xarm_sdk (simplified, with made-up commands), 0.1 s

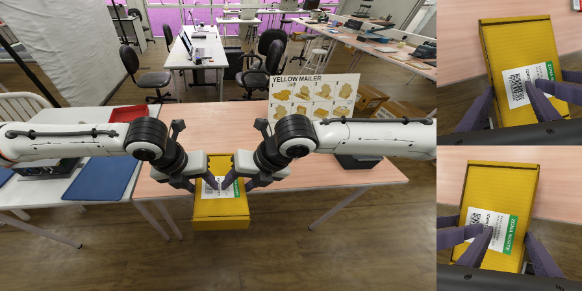R 394 -54 920, 15 31 -94, 7 -95 -30, 65. L 392 45 920, 17 -30 -94, -3 -95 30, 64. Base. Head 0 46. Camera 151 0 1352, 69 0 -72, 0 -100 0
right.set_servo_cartesian([394.0, -54.4, 920.3, -162.2, -9.4, 1.2])
right.set_gripper_position(434)
left.set_servo_cartesian([392.4, 45.4, 920.3, 162.5, -9.7, 1.4])
left.set_gripper_position(428)
base.move(0.0, 0.0, 0.0)
head.move(0.0, 46.0)

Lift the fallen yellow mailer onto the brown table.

right.set_servo_cartesian([393.0, -42.2, 924.0, -159.4, -10.0, 1.5])
right.set_gripper_position(414)
left.set_servo_cartesian([391.4, 33.5, 924.2, 159.6, -10.1, 1.0])
left.set_gripper_position(408)
base.move(9.2, 0.0, 0.0)
head.move(-0.1, 46.0)
